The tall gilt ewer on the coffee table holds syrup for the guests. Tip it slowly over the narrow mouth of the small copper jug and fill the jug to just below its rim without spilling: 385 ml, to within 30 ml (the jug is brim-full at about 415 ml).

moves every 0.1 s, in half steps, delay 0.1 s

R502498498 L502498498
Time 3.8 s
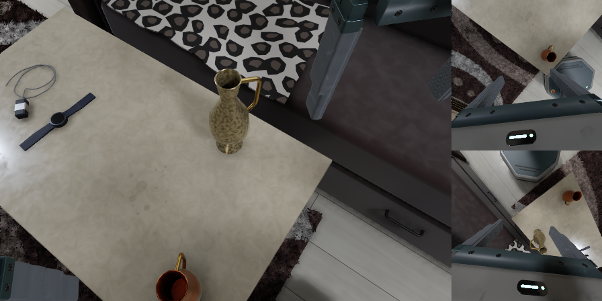C563 R538568303500600500401500484128e621516298 L439586254500600500599500516128e410519174

hold
R502496500498502502500
R501494504496504503500
R500490510491510506500
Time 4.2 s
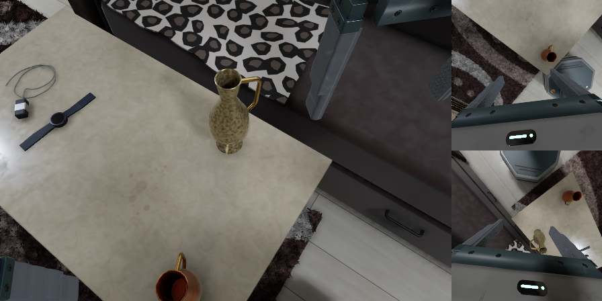C563 R537568303500600499401500484128e621516298 L439586254500600500599500516128e410519174

R497488519485516509500
R495490529480524514500
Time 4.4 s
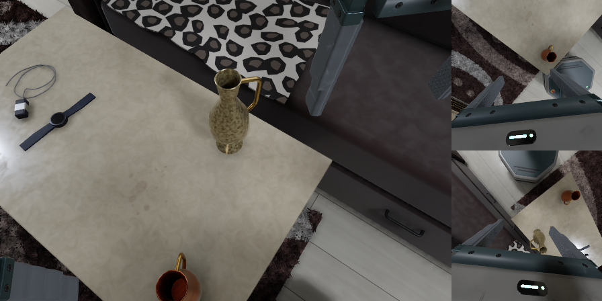C563 R537567304498600497401498487128e622517299 L439586254500600500599500516128e410519174

R495496539476530516500
R496506547473532519500
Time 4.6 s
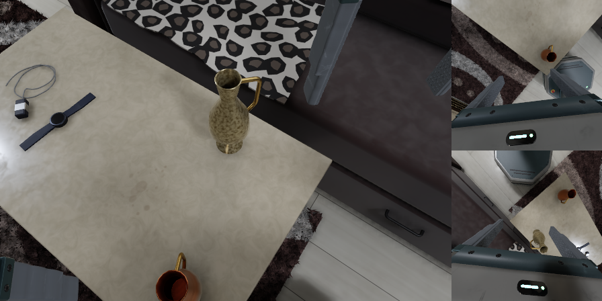C563 R537567305496600493400495492128e622518299 L439586254500600500599500516128e410519174

R497518553471534521500
R498532557471534521500
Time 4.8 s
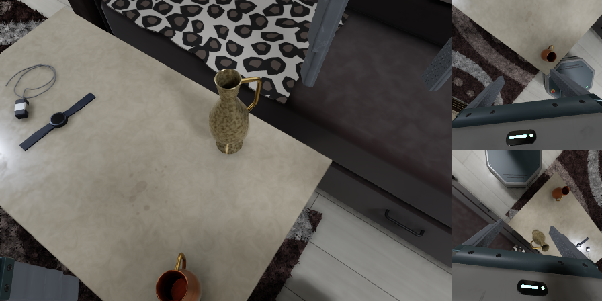C563 R536567309490598486401490502128e624521301 L439586254500600500599500516128e410519174

R498544559471534519500
R498554561471534519500
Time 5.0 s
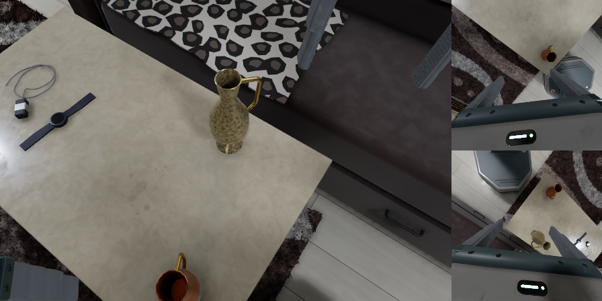C563 R536570315480595477403483515128e627529304 L439586254500600500599500516128e410519174

R497564563471534519500
R497572565471534521500
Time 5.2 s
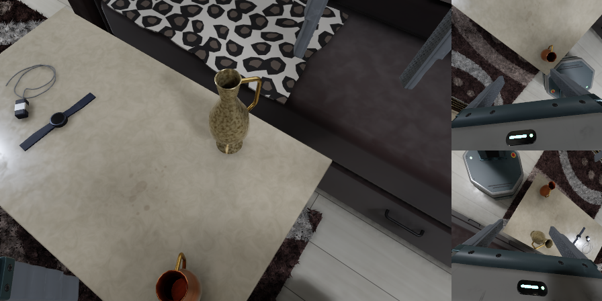C563 R535575320473592471406480526128e629536306 L439586254500600500599500516128e410519174

R497580565471534521500e525586518
R497588563471534519500
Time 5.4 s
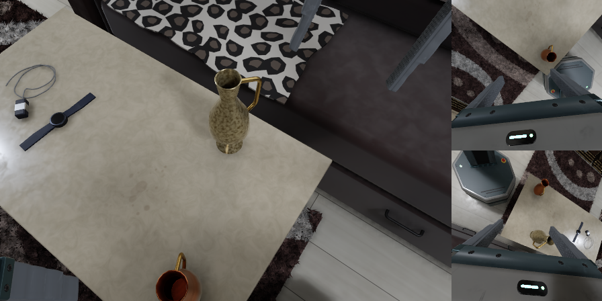C563 R535579324467589468409478534128e630540307 L439586254500600500599500516128e410519174

R497594563471536519500
R494600562473536519500
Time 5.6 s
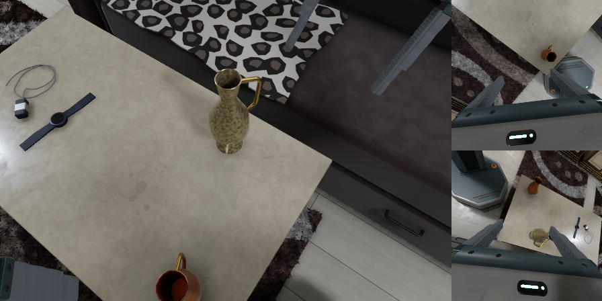C563 R534586330458583464414476545128e632546308 L439586254500600500599500516128e410519174

R494602560473536519500
R492604558471534519500
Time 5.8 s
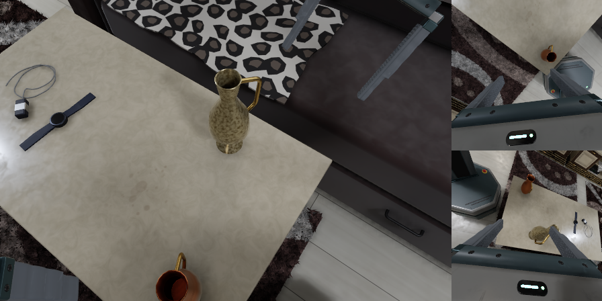C563 R534597337448576461422476558128e634559309 L439586254500600500599500516128e410519174

R489608557471534519500
R484610551471534521500
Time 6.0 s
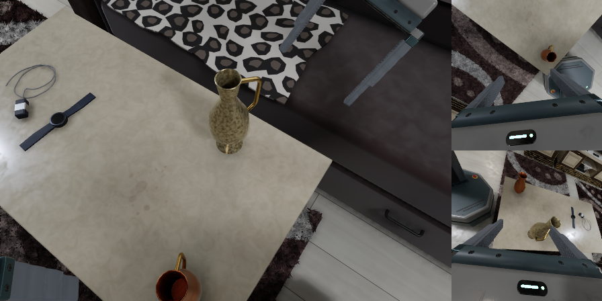C563 R533603340442572461427477565128e635563309 L439586254500600500599500516128e410519174

R482610548473534521500
R479608542473536519500
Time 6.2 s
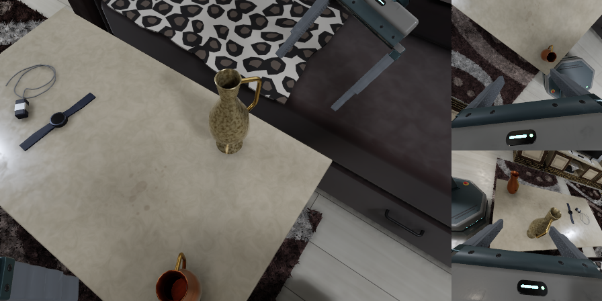C563 R531615346433563461437480575128e634576309 L439586254500600500599500516128e410519174

R474606537471536519500
R469602530471536519500
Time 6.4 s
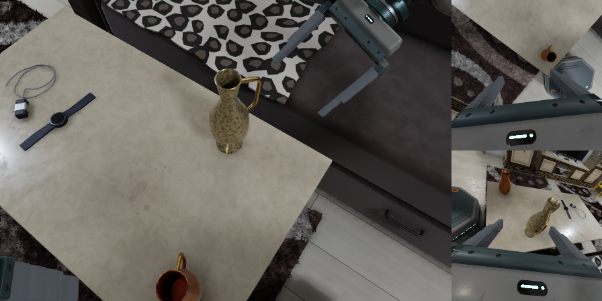C563 R530621349427558462444482581128e633581309 L439586254500600500599500516128e410519174

R464598524471534519500
R462590517473534519500e478586479
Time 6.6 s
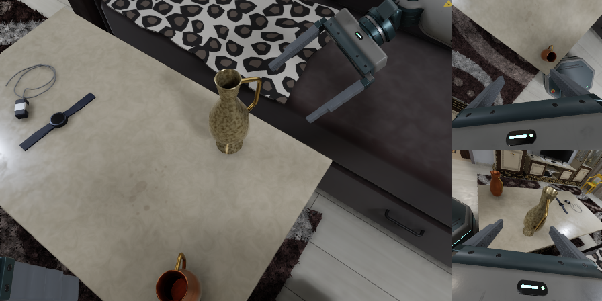C563 R527632352419549466456488589128e631593306 L439586254500600500599500516128e410519174

R463578510475530519500
R468560503480526514500
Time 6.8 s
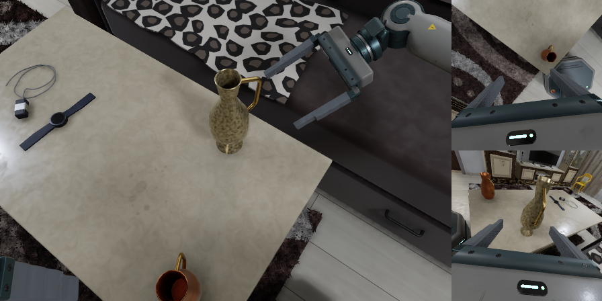C563 R523640354414542470465494593128e630599304 L439586254500600500599500516128e410519174

R476540500486518511500
R486520498493512505500
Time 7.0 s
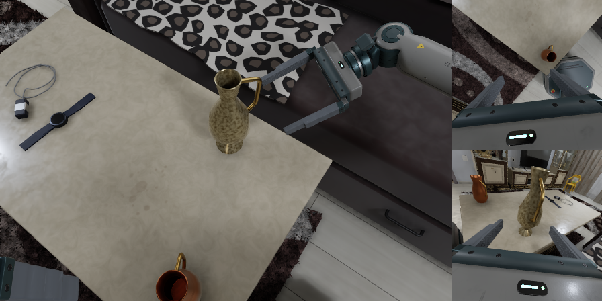C563 R521644354411537473470497595128e629602303 L439586254500600500599500516128e410519174

R494508499
hold
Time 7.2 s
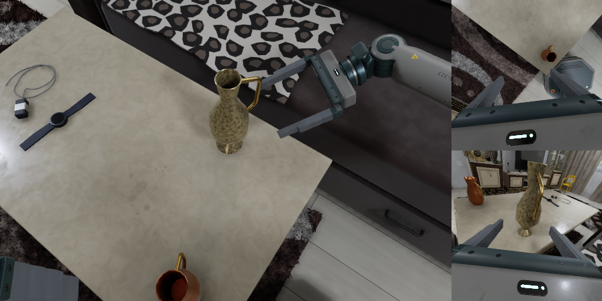C563 R519647354409535476474500597128e629605302 L439586254500600500599500516128e410519174

hold
hold
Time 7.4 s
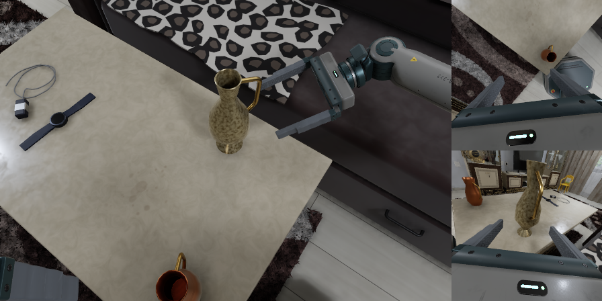C563 R519647354409534477475500597128e629605302 L439586254500600500599500516128e410519174

hold
hold
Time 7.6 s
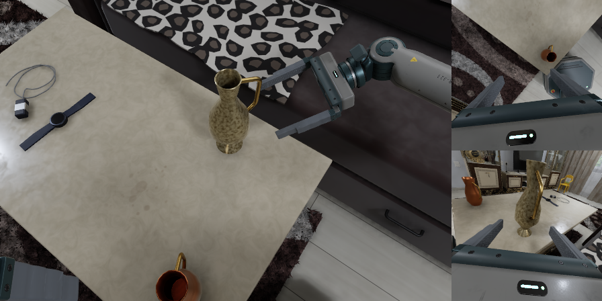C563 R519647354409534477475500597128e629606302 L439586254500600500599500516128e410519174

R504496497
hold
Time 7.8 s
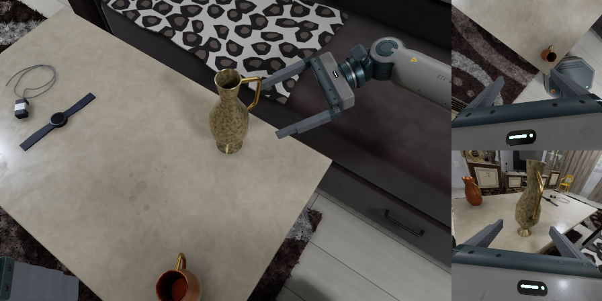C563 R519647354409534477475500597128e629605302 L439586254500600500599500516128e410519174

hold
hold
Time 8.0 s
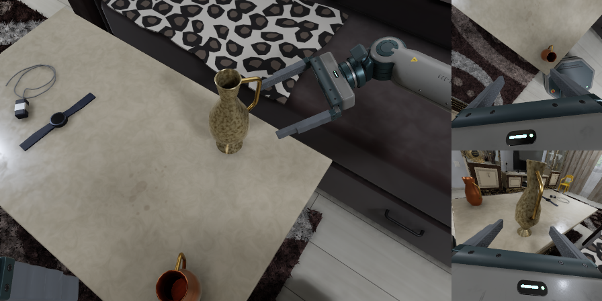C563 R519647354409535477475500597128e630605302 L439586254500600500599500516128e410519174

R499498496
R489502494
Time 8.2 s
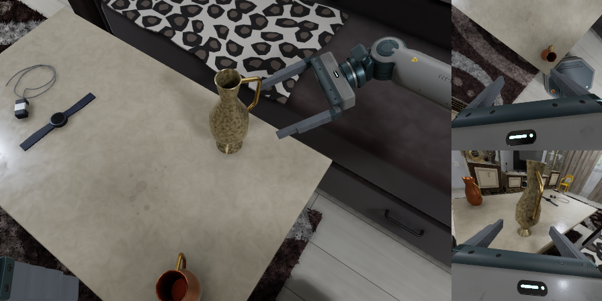C563 R519647354409535477475500597128e630605302 L439586254500600500599500516128e410519174

R472508491
R451516486
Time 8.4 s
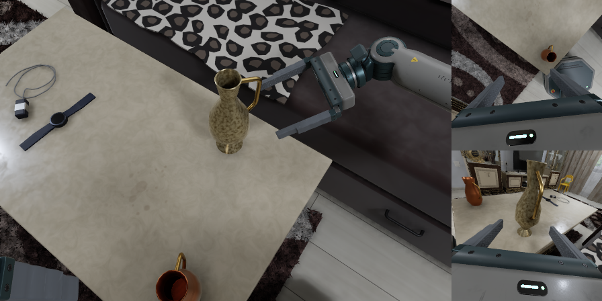C563 R518647354409535477475500597128e628606302 L439586254500600500599500516128e410519174

R436522482
R426524480
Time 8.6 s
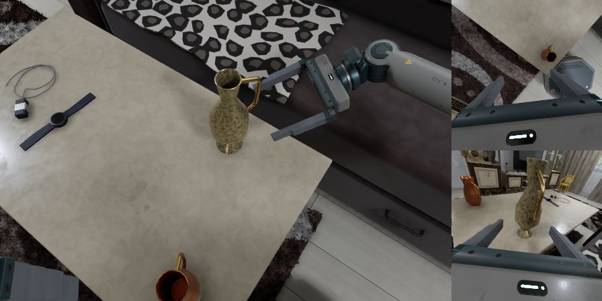C563 R516648353409535477475500597128e626606302 L439586254500600500599500516128e410519174

R421526479
R421526479
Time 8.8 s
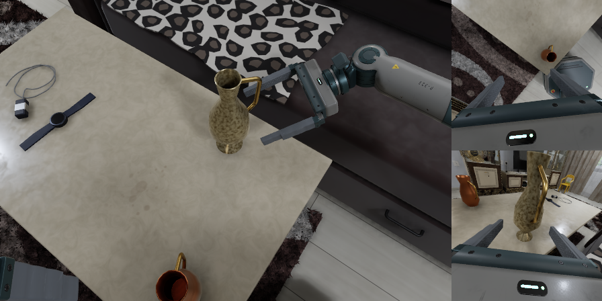C563 R508651351409534476475500597128e618608301 L439586254500600500599500516128e410519174

R423526479
R434524481
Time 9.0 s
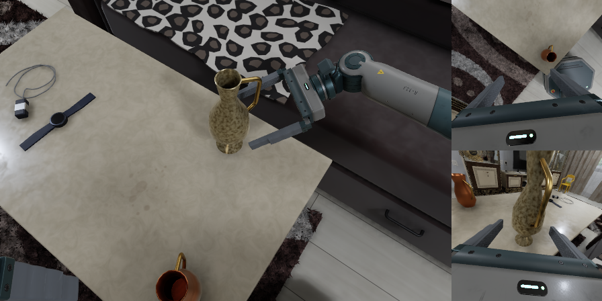C563 R503653350409534476475500597128e615609300 L439586254500600500599500516128e410519174

R444520483
R461514486500500500500
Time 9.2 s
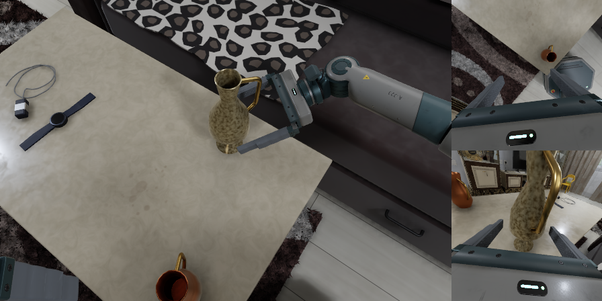C563 R497655348409534476475500597128e609609299 L439586254500600500599500516128e410519174

R474508490
R487502494
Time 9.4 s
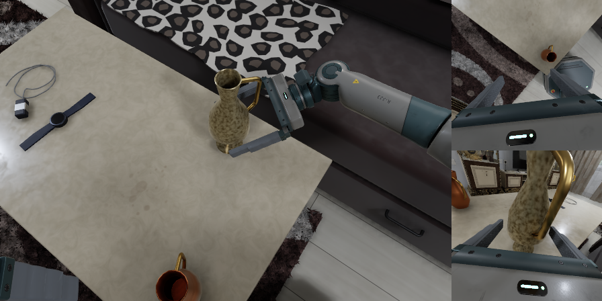C563 R493657347409534476475500597128e604610298 L439586254500600500599500516128e410519174

hold
hold
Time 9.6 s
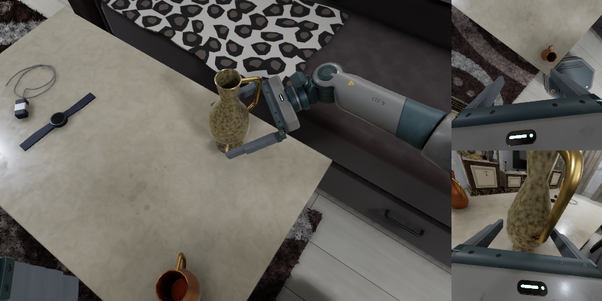C563 R491658347409534476475500597128e602610298 L439586254500600500599500516128e410519174

R502498500500500500460
R502496498500500500460
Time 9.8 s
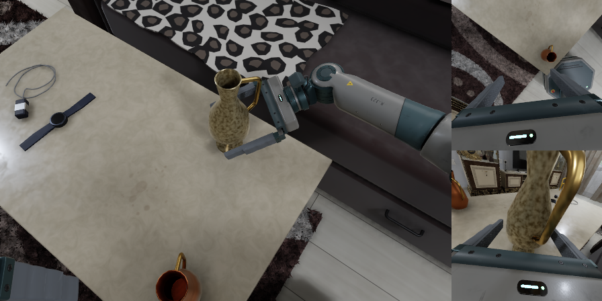C563 R491658347409534476475500597128e602610298 L439586254500600500599500516128e410519174

R502496498500500502460
R502496498500500502460
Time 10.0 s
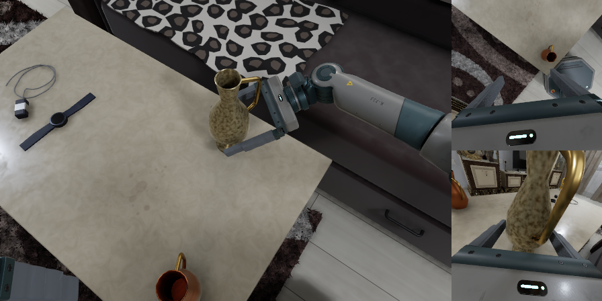C563 R491658347409534476475500597099e601610298 L439586254500600500599500516128e410519174

R502494498500500500490
R502486498500500500490
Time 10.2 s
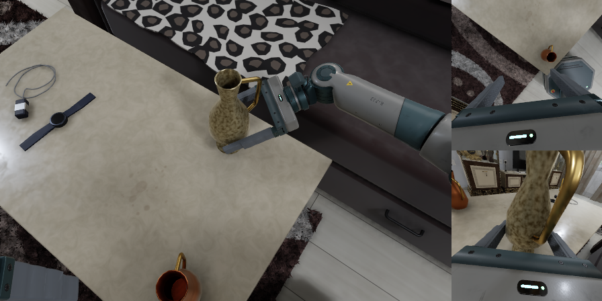C563 R491658347409534476475500597100e601610298 L439586254500600500599500516128e410519174

R502476498500500500490
R502460498
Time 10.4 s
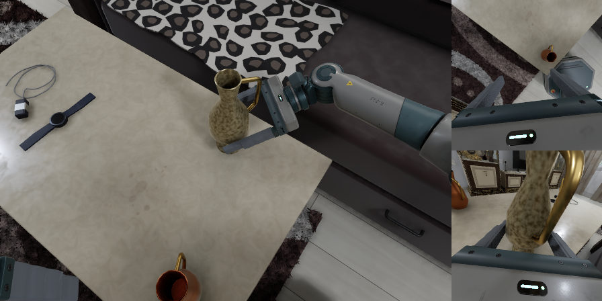C563 R491658347409534476475500597100e602610298 L439586254500600500599500516128e410519174

R502442498
R504440497
